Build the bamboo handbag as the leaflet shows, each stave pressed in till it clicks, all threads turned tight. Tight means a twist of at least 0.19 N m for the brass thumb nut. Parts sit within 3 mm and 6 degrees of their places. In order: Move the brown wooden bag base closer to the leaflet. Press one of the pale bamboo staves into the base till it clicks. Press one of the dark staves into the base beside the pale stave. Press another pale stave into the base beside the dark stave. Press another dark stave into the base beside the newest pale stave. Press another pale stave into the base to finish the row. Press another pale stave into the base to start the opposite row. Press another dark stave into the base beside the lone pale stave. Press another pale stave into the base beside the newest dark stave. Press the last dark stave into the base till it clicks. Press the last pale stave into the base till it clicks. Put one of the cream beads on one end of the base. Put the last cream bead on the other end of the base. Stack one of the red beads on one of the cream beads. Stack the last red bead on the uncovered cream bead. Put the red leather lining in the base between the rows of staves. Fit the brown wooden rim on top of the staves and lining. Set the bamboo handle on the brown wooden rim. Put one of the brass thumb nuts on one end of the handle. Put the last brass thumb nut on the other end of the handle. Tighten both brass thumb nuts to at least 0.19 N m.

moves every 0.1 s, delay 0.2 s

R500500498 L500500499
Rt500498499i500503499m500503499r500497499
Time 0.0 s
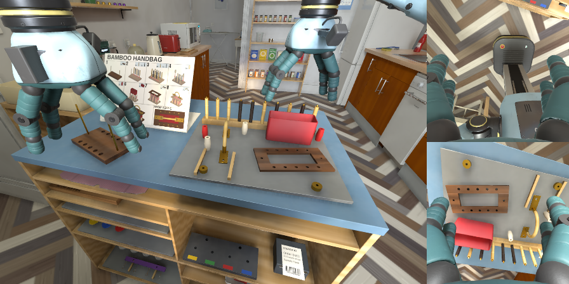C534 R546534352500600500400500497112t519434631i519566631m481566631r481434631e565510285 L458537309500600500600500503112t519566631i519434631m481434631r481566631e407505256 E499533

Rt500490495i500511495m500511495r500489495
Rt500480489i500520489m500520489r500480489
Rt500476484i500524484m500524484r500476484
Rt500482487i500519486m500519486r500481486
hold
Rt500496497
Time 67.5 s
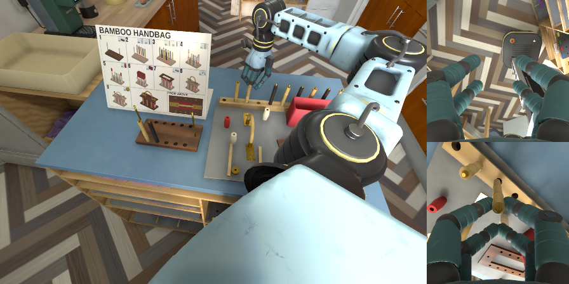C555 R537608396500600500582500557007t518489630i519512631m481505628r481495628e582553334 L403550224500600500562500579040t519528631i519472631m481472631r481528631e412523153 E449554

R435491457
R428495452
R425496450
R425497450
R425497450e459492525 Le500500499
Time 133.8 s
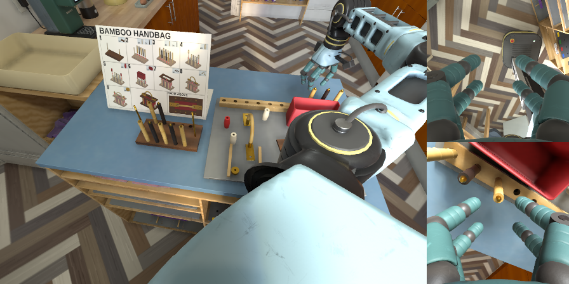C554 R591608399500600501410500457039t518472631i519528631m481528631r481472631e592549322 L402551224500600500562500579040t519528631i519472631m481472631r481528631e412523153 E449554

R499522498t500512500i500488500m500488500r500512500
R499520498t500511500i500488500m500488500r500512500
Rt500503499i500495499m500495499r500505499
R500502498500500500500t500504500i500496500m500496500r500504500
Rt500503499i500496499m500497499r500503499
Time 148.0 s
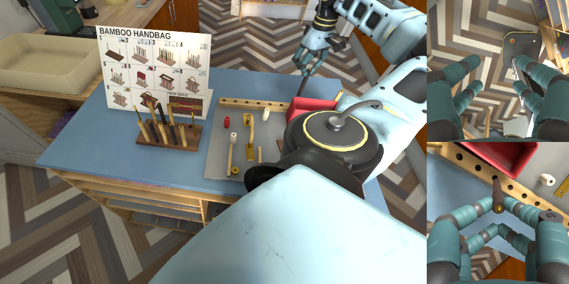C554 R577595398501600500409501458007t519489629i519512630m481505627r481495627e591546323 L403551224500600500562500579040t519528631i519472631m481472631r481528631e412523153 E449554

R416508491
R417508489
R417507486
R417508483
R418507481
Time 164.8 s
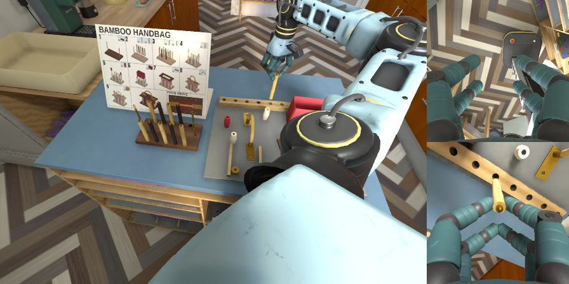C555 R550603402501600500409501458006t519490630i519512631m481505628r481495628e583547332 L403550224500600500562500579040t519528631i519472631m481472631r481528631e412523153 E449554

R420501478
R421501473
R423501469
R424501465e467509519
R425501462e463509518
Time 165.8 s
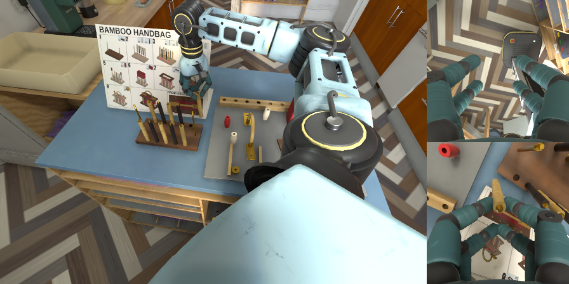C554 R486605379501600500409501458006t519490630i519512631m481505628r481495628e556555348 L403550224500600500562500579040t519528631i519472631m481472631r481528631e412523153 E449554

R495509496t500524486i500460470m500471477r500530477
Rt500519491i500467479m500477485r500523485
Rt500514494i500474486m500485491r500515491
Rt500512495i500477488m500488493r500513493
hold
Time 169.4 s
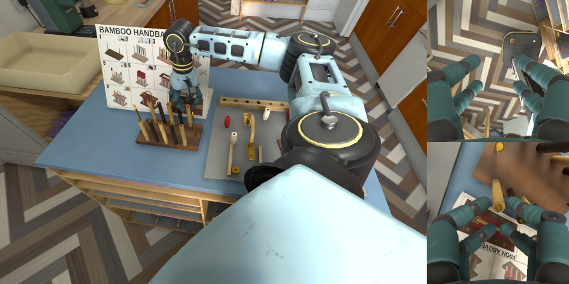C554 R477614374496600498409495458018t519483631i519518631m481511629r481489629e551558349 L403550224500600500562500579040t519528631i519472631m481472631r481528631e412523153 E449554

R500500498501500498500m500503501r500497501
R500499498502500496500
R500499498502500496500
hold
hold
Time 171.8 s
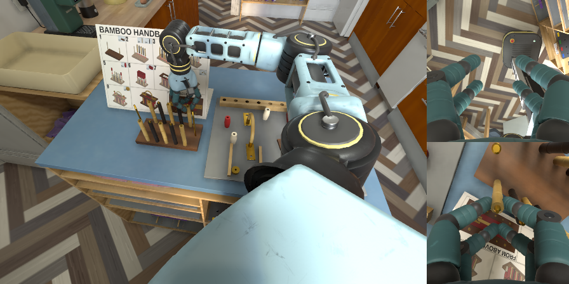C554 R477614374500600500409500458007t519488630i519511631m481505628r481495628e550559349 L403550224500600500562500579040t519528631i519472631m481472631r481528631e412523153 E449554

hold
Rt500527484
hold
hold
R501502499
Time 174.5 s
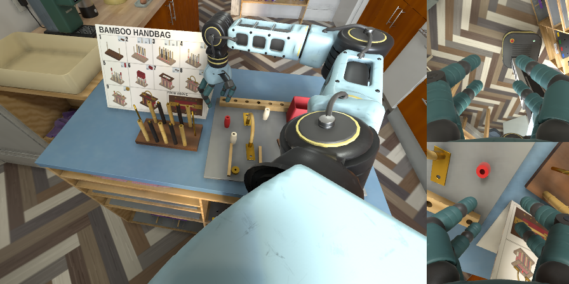C555 R503611379500600501410500457050t519468631i519534631m481531631r481469631e571552342 L403550224500600500562500579040t519528631i519472631m481472631r481528631e412523153 E449554

R577512510e530486470
R573512510
R566513509
R547515506
R527516503
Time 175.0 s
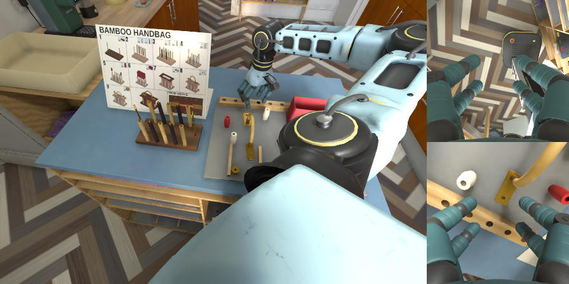C554 R537617385500600500410500457048t519468631i519532631m481532631r481468631e587545329 L403550224500600500562500579040t519528631i519472631m481472631r481528631e412523153 E449554

R510512500
hold
hold
R500499499
hold
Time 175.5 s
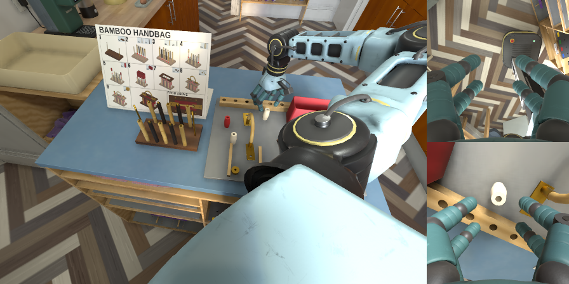C554 R549623387500600500410500457048t519468631i519532631m481532631r481468631e589544325 L403550224500600500562500579040t519528631i519472631m481472631r481528631e412523153 E449554

R500501499t500506500i500494500m500494500r500506500
R500510499500501500500t500512500i500488500m500488500r500512500
R499518498t500512500i500488500m500488500r500512500
R500516498t500512500i500488500m500488500r500512500
R500509498t500501500i500498500m500498500r500502500
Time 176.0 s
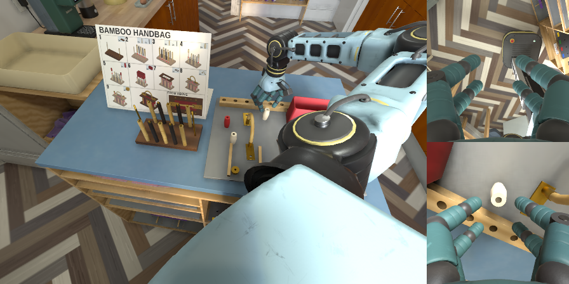C554 R549624387500600500410500457038t519474631i519528631m481527631r481473631e589544326 L403550224500600500562500579040t519528631i519472631m481472631r481528631e412523153 E449554

Rt500504499i500493498m500493498r500507498
Rt500504500i500495500m500496500r500504500
Ri500496500
Rt500501500i500498500m500499500r500501500
Rt500504498i500492497m500494498r500506498
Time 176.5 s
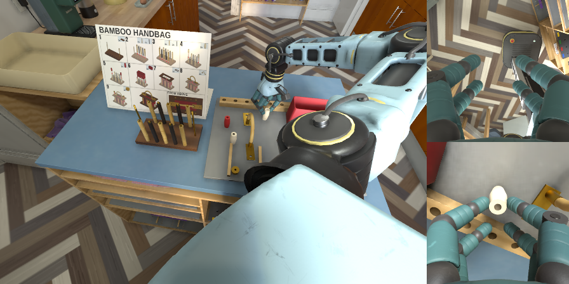C554 R549629386500600500409500458017t519484631i519517631m481515630r481485630e588544327 L403550224500600500562500579040t519528631i519472631m481472631r481528631e412523153 E449554

Rt500507496i500486494m500489495r500511495
Rt500508496
R500497499t500510497i500485495m500491497r500509497
R500487499m500495498
R498474499500498501500t500509497r500505498
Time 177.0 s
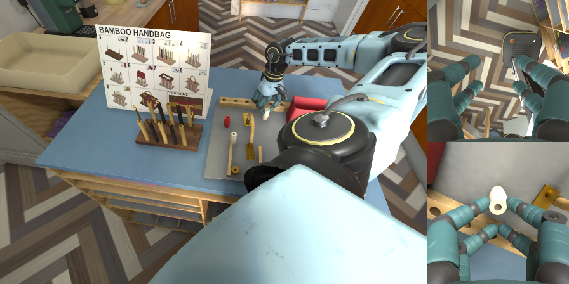C554 R549629386500600500409500458015t519484630i519516630m481506627r481493627e588544327 L403550224500600500562500579040t519528631i519472631m481472631r481528631e412523153 E449554

R490456497500494501500i500485494
R478442495500490501500e503500496
R459443492500487500500
R442452490500485500500
R429468488499484500500
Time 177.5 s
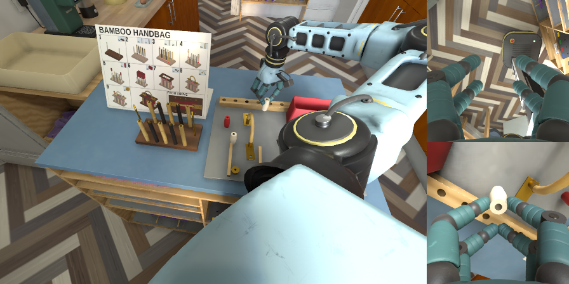C554 R544613386499600501413500451015t519485630i519516631m481506628r481494628e589543325 L403550224500600500562500579040t519528631i519472631m481472631r481528631e412523153 E449554

R422479487499484500500
R419486486499484500500
R418487485500485500500
R419487485500485500500
R420487485500485501500
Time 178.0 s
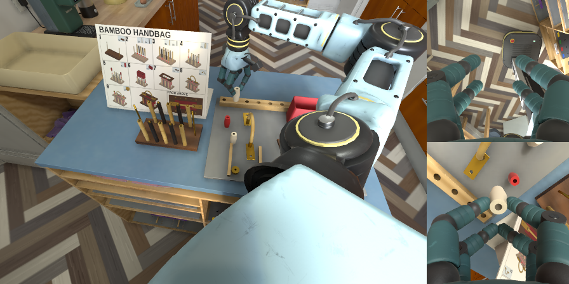C554 R517601381500600500425500434015t519485630i519516631m481506628r481494628e579548336 L403550224500600500562500579040t519528631i519472631m481472631r481528631e412523153 E449554

R419488485500485501500e436513527
R419488485501485501500
R419487486501485501500
R420487486501485501500
R420488485500486501500
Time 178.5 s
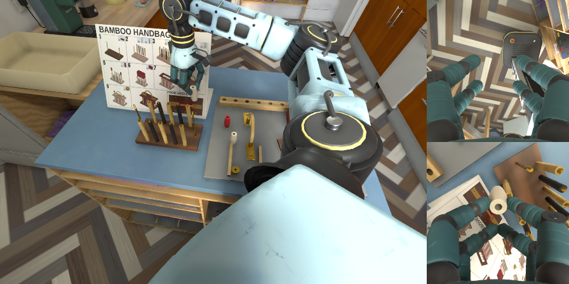C555 R478595374500600499444500417015t519485630i519516631m481506628r481494628e552555349 L403550224500600500562500579040t519528631i519472631m481472631r481528631e412523153 E449554

R421488485501486501500
R424489486501486501500
R431491488501487501500
R451500491501491501500
R471508495502494501500
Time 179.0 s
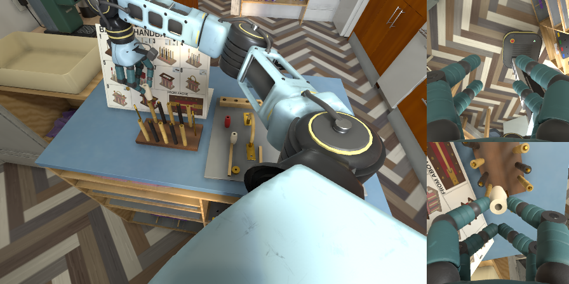C555 R446590368500600499461499408015t519485630i519516631m481506628r481494628e518554349 L403550224500600500562500579040t519528631i519472631m481472631r481528631e413523153 E449554

R489509498
hold
hold
hold
hold
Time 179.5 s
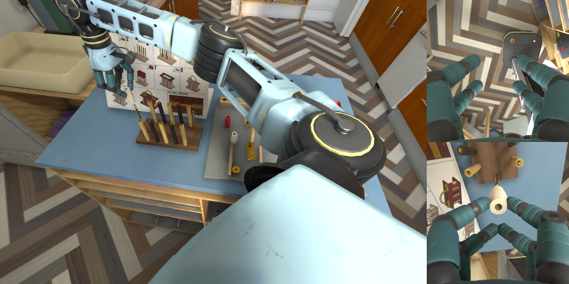C554 R432592365500600500470500405015t519485630i519516631m481506628r481494628e504552343 L403550224500600500562500579040t519528631i519472631m481472631r481528631e413523153 E449554

R502504501499500501500
R503508502499500502500
R504511502
R503511501
R502510499
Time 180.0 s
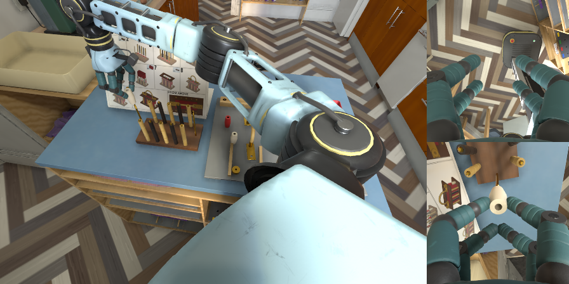C554 R433594366499600499470499405015t519485630i519516631m481506628r481494628e505553344 L403550224500600500562500579040t519528631i519472631m481472631r481528631e413523153 E449554

R501509499
R501506499
hold
hold
hold
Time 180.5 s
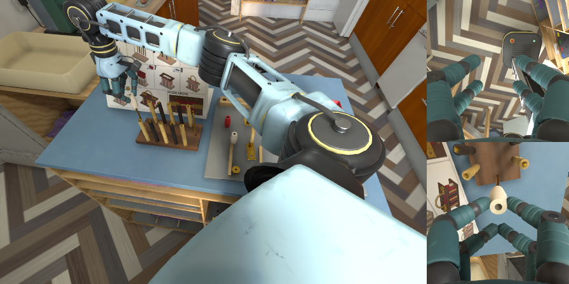C554 R433598366498600499470499405015t519485630i519516631m481506628r481494628e506555344 L403550224500600500562500579040t519528631i519472631m481472631r481528631e413523153 E449554

R502509500
R501520500
R501532499
R501538499499500500500t500508498i500484493
R501541499
R502541500
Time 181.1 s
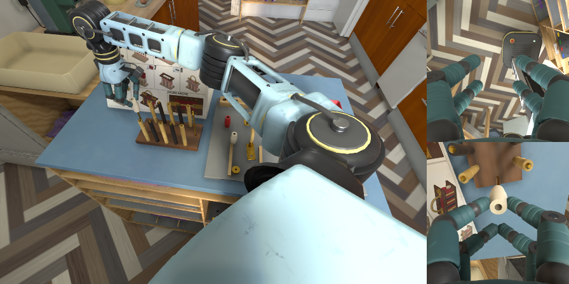C554 R433604366498600499470499405015t519485630i519516631m481506628r481494628e507558344 L403550224500600500562500579040t519528631i519472631m481472631r481528631e413523153 E449554

R502539500
R502536500
R501527500
R501518499
R501509499
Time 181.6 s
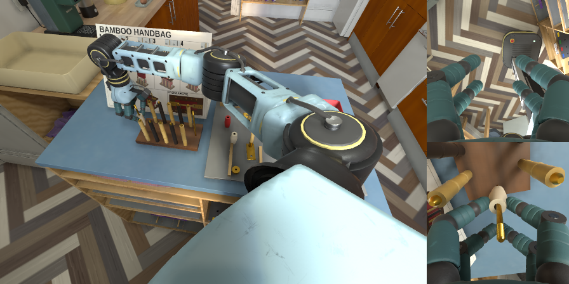C554 R433621366499600498470498405015t519484631i519516630m481506628r481494628e507565343 L403550224500600500562500579040t519528631i519472631m481472631r481528631e413523153 E449554

hold
hold
hold
R501498500502500500500t500505498i500492497m500498499r500502499
Rt500501500i500501500m500499500r500499500
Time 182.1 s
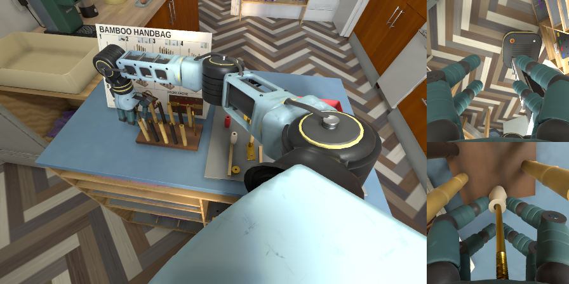C554 R433626366498600498470498405015t519484631i519515630m481506628r481494628e507567342 L403550224500600500562500579040t519528631i519472631m481472631r481528631e413523153 E449554

R501497499502500499500t500498500i500502500m500502500r500498500
R502496499t500495500i500504500m500504500r500496500
R502488499501499500500t500489500i500510500m500513502r500487502
R502476498500497500500t500485499i500515500m500521502r500480502
R505455496500488500500t500489499i500511500m500519502r500481502
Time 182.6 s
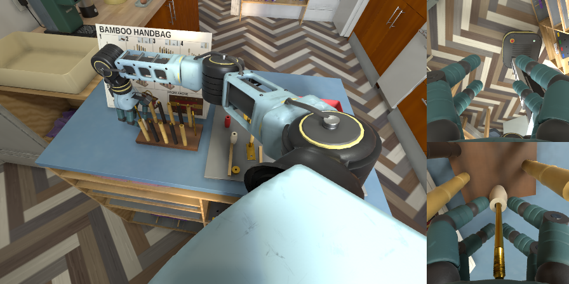C554 R433625366499600501470500405022t519481631i519519631m481509628r481490628e507567343 L403550224500600500562500579040t519528631i519472631m481472631r481528631e413523153 E449554

R510437493500479500500t500495500m500514501
R522427494500473500500m500507501r500493501
R534427496499470500500m500504501
R553441502499469499500
R568458506499468499500
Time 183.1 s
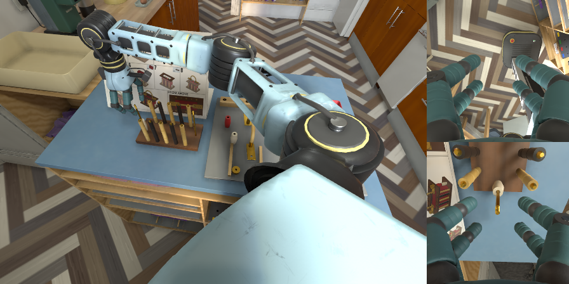C554 R437603364498600501494501400047t519468631i519532631m481530631r481470631e511559346 L403550224500600500562500579040t519528631i519472631m481472631r481528631e413523153 E449554

R580481506500466498500r500499500
R584500504499464498500
R583518501499462498500
R580530498499461499500
R576540494499462499500
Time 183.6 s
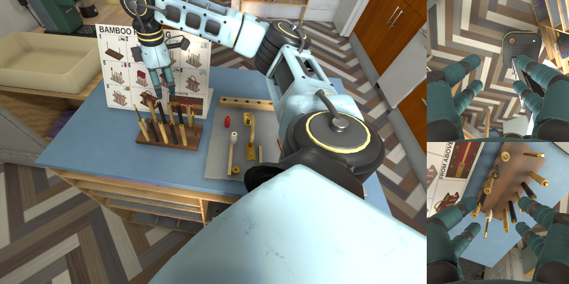C555 R467591366498600501544502410047t519468631i519532631m481532631r481468631e537555351 L403550224500600500562500579040t519528631i519472631m481472631r481528631e412523153 E449554

R573546491500463499500
R570548483500467498500
R566547475500472499500
R558542464499480499500
R549535457499488499500
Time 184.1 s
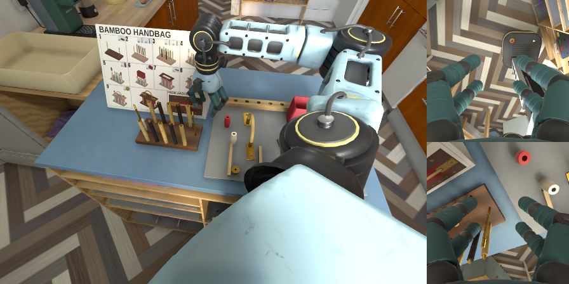C554 R499609364499600501584501446047t519468631i519532631m481532631r481468631e570552342 L403550224500600500562500579040t519528631i519472631m481472631r481528631e412523153 E449554

R534524460499496500500e526485473
R521515469499500500500
R510507482499502500500
hold
hold
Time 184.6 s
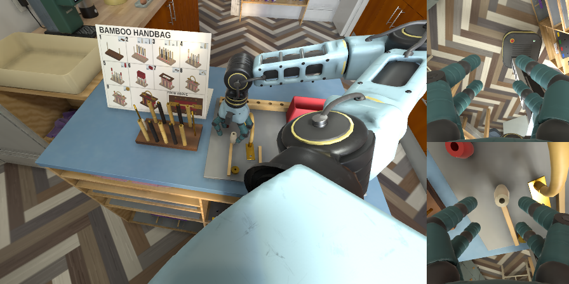C554 R516622350499600501591501459047t519468631i519532631m481532631r481468631e586544329 L403550224500600500562500579040t519528631i519472631m481472631r481528631e412523154 E449554

hold
hold
R500510499t500506500i500494500m500494500r500506500
R500520499t500512500i500488500m500488500r500512500
R500519499t500512500m500488500r500512500
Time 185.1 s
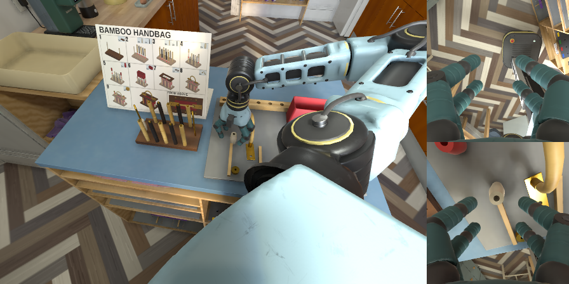C554 R517623348500600500590500457047t519468631i519532631m481532631r481468631e587544328 L403550224500600500562500579040t519528631i519472631m481472631r481528631e412523153 E449554

R500510499t500512500i500488500m500488500r500512500
R500502499501499500500t500506500i500494500m500495500r500505500
Rt500505500i500496500m500495500r500505500
Rt500502499m500498499r500502499
R500500499500500500500t500506497i500492497m500492497r500507497
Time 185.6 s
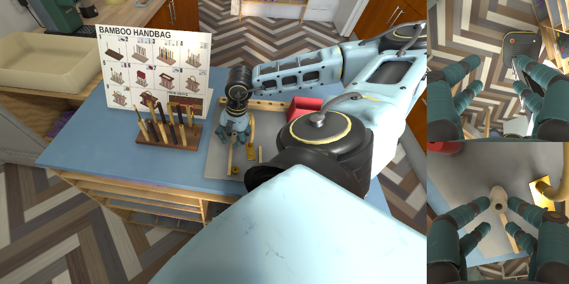C554 R516628348500600500591500458018t519484632i519518631m481517631r481483631e585545330 L403550224500600500562500579040t519528631i519472631m481472631r481528631e412523153 E449554

Rt500508496i500486495m500488495r500512495
Rt500509496i500484494m500488495r500512495
R501499499
R501497499t500508497
R501486499500498500500r500504499
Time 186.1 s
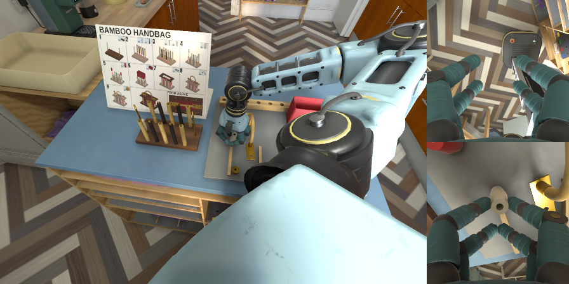C554 R516629348500600500591500458015t519486630i519517631m481506627r481493627e585545330 L403550224500600500562500579040t519528631i519472631m481472631r481528631e412523153 E449554

R499472500500493500500
R493453502500480500500
R485440504500465500500
R478440507500454500500
R473448508500448499500
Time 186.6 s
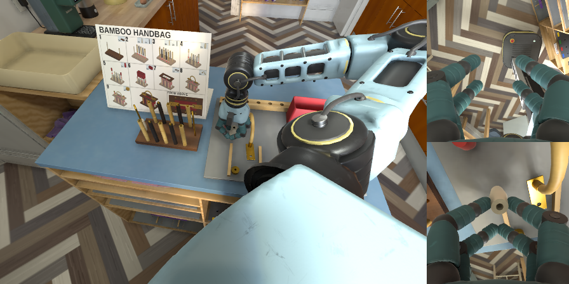C554 R516620348500600500594500466015t519486630i519517631m481506627r481494627e587544328 L403550224500600500562500579040t519528631i519472631m481472631r481528631e412523153 E449554

R470460510500446499500
R469467510500445500500
R467473511500445500500
R467476510500446500500
R468479509500448500500
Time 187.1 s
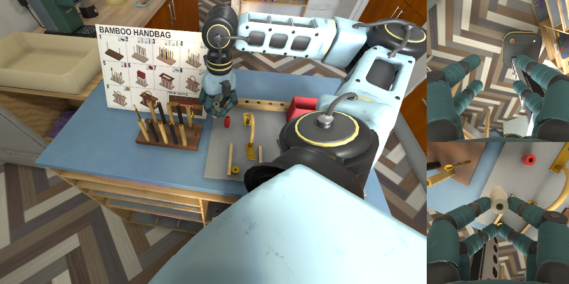C554 R504599352500600500592500539015t519486630i519517631m481506627r481494627e579548336 L403550224500600500562500579040t519528631i519472631m481472631r481528631e412523153 E449554

R471483509500452500500
R478493507500464501500
R486503504500476501500
R494506501501488501500
hold
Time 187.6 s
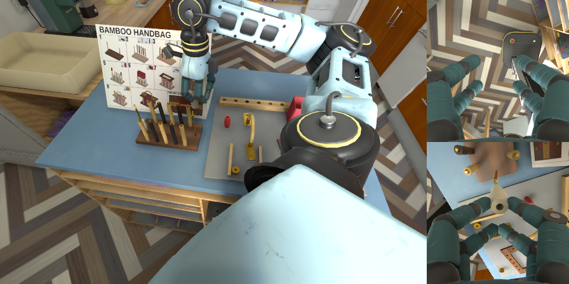C554 R490591356500600500537500593015t519486630i519517631m481506627r481494627e565553345 L403550224500600500562500579040t519528631i519472631m481472631r481528631e412523153 E449554

hold
hold
hold
R499503498502500499500e497499502
R498507497504500498500e496499502
R499510497504500498500
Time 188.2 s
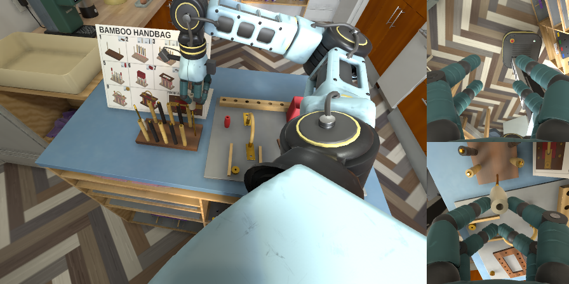C554 R489592357499600500530500595015t519486630i519517631m481506627r481494627e563554346 L403550224500600500562500579040t519528631i519472631m481472631r481528631e412523153 E449554

R500510498t500508498i500484494
R501510499
R501510499
hold
hold
